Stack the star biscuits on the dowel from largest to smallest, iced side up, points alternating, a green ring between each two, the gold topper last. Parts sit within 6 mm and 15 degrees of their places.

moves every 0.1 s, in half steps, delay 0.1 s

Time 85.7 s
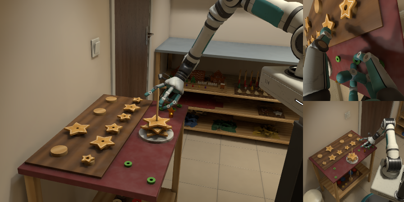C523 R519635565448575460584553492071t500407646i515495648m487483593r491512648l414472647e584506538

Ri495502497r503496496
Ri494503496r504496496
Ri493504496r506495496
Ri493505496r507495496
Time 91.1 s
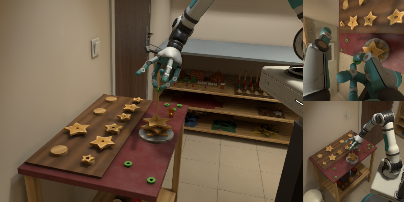C523 R511589503465577446582552522070t500407646i515495647m487483593r491512646l414472647e586464498

R503546499
R503554499
R503560499
R503562499
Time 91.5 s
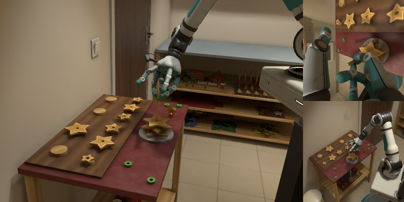C523 R511598503466577446582552522070t500407646i515495647m487483593r491512646l414472647e582468501

R503560499
R503554499
R503548499
R503538499
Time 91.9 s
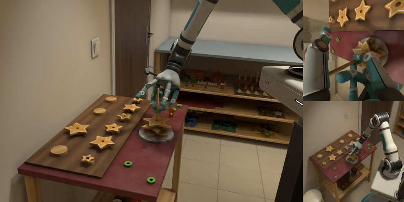C523 R511611503466577446582552522070t500407646i515495647m487483593r491512646l414472647e575476506

R503530499
R503520499
R503512499
R501504498
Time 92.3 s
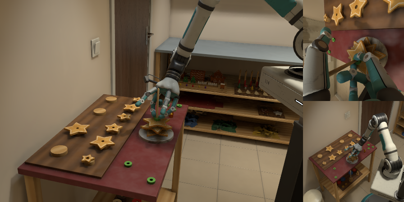C523 R511618503465577446582552522070t500407646i515495647m487483593r491512646l414472647e572481509

hold
hold
hold
Ri507498500r495506500
hold
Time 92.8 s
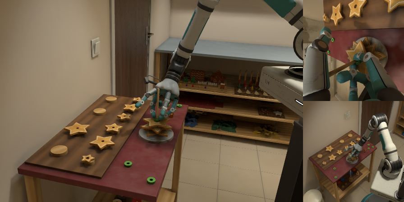C523 R511619503465577446582552522070t500407646i514495647m487483593r491512646l414472647e572481509

Rr495506500
Ri508497501r495507501
Ri504499500r498504501
Ri502499500r499502501
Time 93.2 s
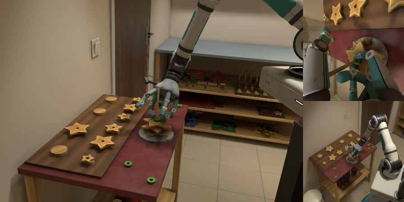C523 R511619503465577446582552522075t500407646i521493647m487483593r486518646l414472647e571481509

hold
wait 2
R503486499
R503470502500504500500
R505458510497510501500
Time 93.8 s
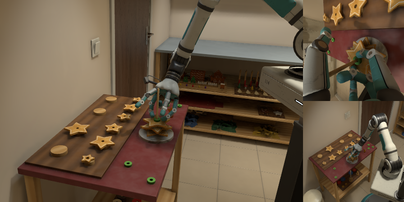C523 R511617503465577446582552522077t500407646i523492647m487483593r485520647l414472647e573479508

R506454518496518502500
R502454527495524504500
R498458534494530506500
R487462537493532507500
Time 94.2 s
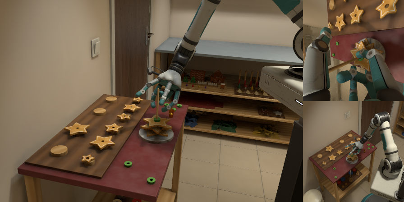C523 R511609507458575449583554510077t500407646i523492647m487483593r485520647l414472647e578474507

R473466533493534507500
R451472526493536507500
R433476518493534507500
R416482507495534509500
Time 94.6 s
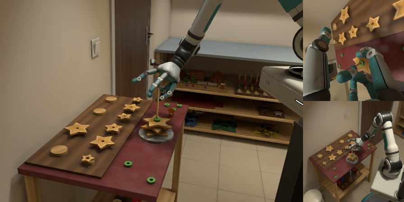C523 R502601515440569459579559483077t500407646i523492647m487483593r485520647l414472647e581471506

R403488497496534510500
R401496486498532508500
R399502478498530508500
R403510467499528509500
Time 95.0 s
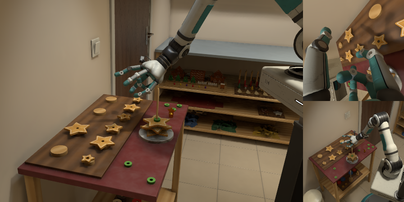C523 R481600515429565473570562463077t500407646i523492647m487483593r485520647l414472647e572475501

R407514460499526509500
R412520456500526507500
R418526454500524507500
R426534452500522507500
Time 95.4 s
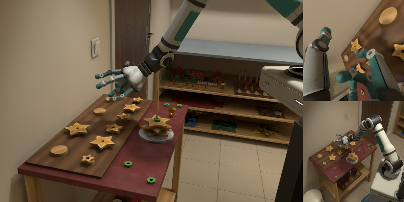C523 R463603508422561485559564451077t500407646i523492647m487483593r485520647l414472647e564480495

R433540457500522507500
R442548460500522507500
R453554466500520507500
R467554477501516505500
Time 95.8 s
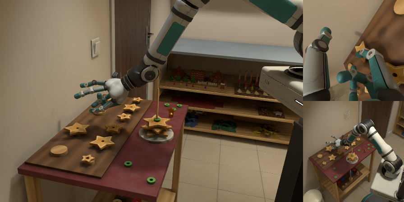C523 R446613498418557499546566441077t500407646i523492647m487483593r485520647l414472647e552494485

R480552487502514504500
R490540494501510503500
R497526498501506503500
R500510500
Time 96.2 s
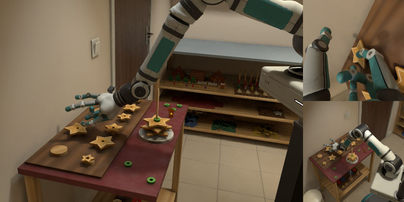C523 R442622496417555507540567438077t500407646i523492647m487483593r485520647l414472647e547501482

R500502500
hold
hold
R503498499i508498499m501501509r495507499
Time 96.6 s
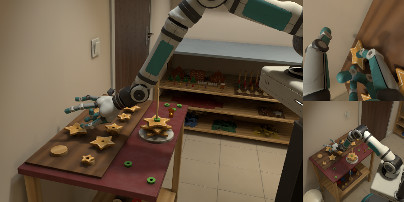C523 R441624496416554508538568438077t500407646i523492647m487483593r485520647l414472647e547503482

Rm504504514r496506499
Ri508498499m504504514r495507499
Ri510497500m503504511r494509500
Ri511496501m501502508r493509501
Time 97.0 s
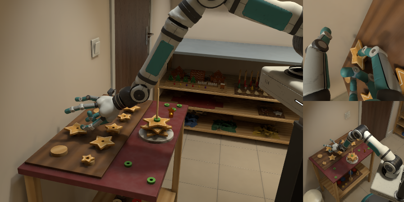C523 R441624496416554508539568438079t500407646i531490646m490486606r481526646l414472647e547503482

Ri511496501m501501507r493509501
Rm501501506
Rm501501506r498503500
Rm501501506
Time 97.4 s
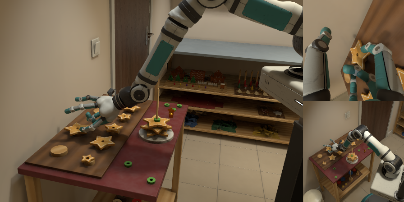C523 R441624496416554508539568438085t500407646i542486647m491488615r474536647l414472647e547503482

Rm501501506
Rm501502506
Rm501502506
R500500500m501502506
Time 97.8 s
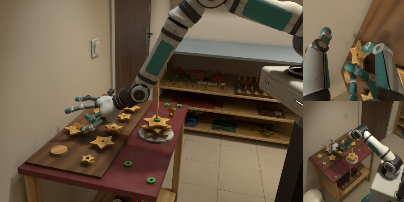C523 R441624496416554508539568438084t500407646i543486647m492489622r474536647l414472647e547503482

R489506503m501502505
R479514504m501502505
R479520504
R485522502
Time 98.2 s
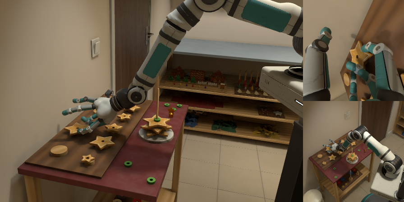C523 R438626496417554508539568438083t500407646i543486647m494492628r474536647l414472647e546506482

R493518500
R500514500
R502506501
hold
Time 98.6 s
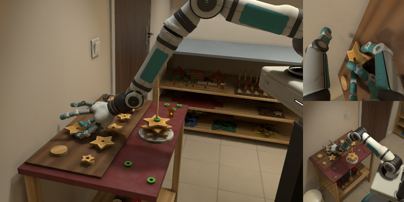C523 R436630496416554508539568438082t500407646i543486647m494492630r474536647l414472647e544511482

hold
Rm501500500
Ri490503500r506491500
Ri491503501m502500501r506492501
Ri490503500m501501501r506492500
Ri490503499r506492499
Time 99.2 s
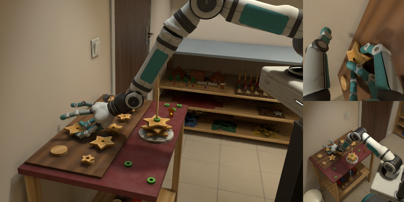C523 R436631496416554508539568438077t500407646i536488648m495492630r478530648l414472647e544511482

Ri489504499m499500500r508491498
Ri489505498r508491498
Ri490506498m499500500
hold
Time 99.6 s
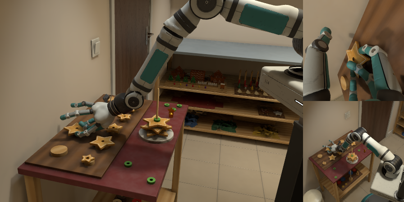C523 R436631496416554508539568438076t500407646i534487649m495492630r478528649l414472647e544511482

hold
hold
R503488499
R503478499
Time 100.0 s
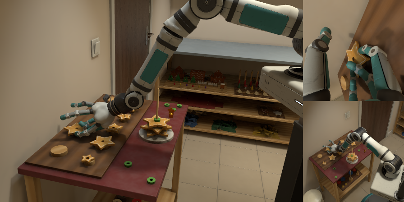C523 R437631496416554508539568438076t500407646i534487649m494492630r478528649l414472647e544511482

R504466500
R506460501
R506474501
hold
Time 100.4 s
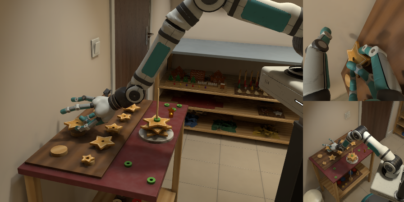C523 R437624497416554508538568438076t500407646i534487649m494492630r478528649l414472647e546506482

R502498501
hold
hold
R503498499
R503492499500498500500
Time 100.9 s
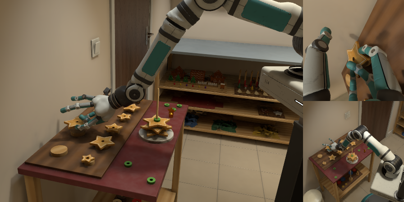C523 R437624497416554508539568438076t500407646i534487649m494492630r478528649l414472647e546505482

R504484500500496500500
R510472504500492500500
R517462506500488500500
R531450507499486502500
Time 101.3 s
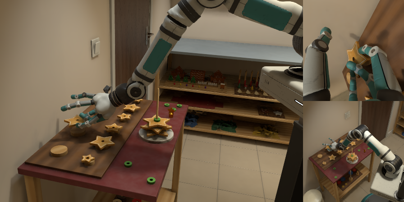C523 R438621497416555505541568439076t500407646i534487649m494492630r478528649l414472647e547502483

R546442509500484500500
R562438510500484500500
R576438514500486500500
R583440513500488500500
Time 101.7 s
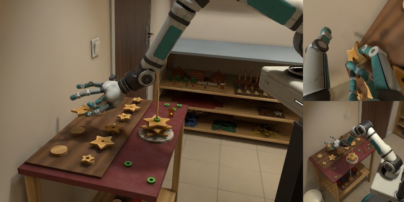C523 R449608498416554495548568445076t500407646i534487649m494492630r478528649l414472647e557486488

R586440513498488499500
R589444512498488499500
R590446513500488500500
R591450511500488500500
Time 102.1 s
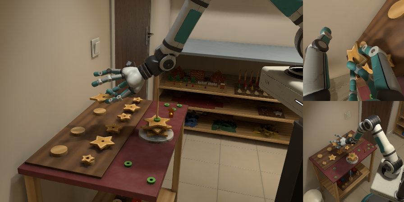C523 R465597501417555489552568448076t500407646i534487649m494492630r478528649l414472647e567475490

R594452511500488500500
R596456512500486500500
R597462510499484502500
R597474510497484501500
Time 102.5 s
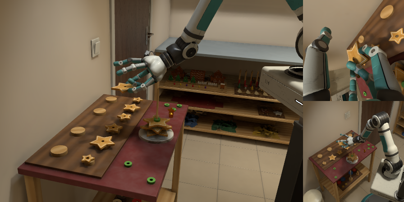C523 R486587503418554482556568453076t500407646i534487649m494492630r478528649l414472647e582464492

R596486507498486499500
R586494506500488500500
R571500503500490500500
R553504502500492500500
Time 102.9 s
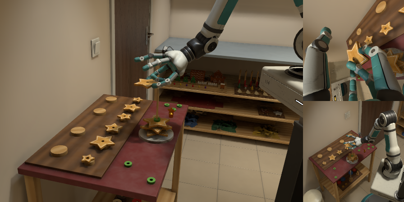C523 R505583504420554473560568459076t500407646i534487649m494492630r478528649l414472647e593459494

R537504501
R521502501
hold
R503498499
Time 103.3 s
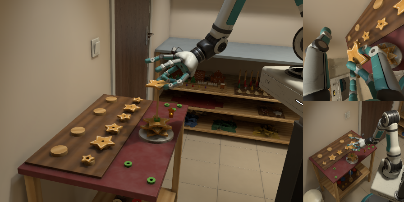C523 R514584505421554470561568461076t500407646i534487649m494492630r478528649l414472647e596458495

hold
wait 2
R500508500
R500514500
R500516500
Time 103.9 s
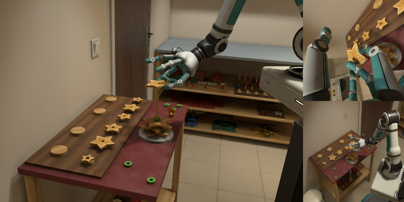C523 R514585505421554470562568461076t500407646i534487649m494492630r478528649l414472647e595459496

R500512500
R501510498
R503512499
R503516499
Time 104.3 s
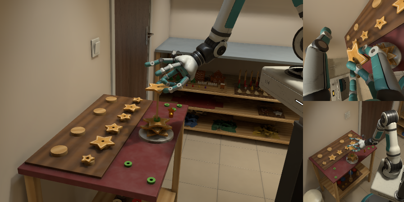C523 R514588505421554470562568461076t500407646i534487649m494492630r478528649l414472647e593460497

R502520501
R500530500
R500540500
R503550499
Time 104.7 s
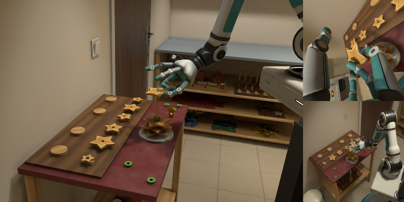C523 R514594505421554470562568461076t500407646i534487649m494492630r478528649l414472647e588465502

R503556499
R502560501
R502558501
R503552499
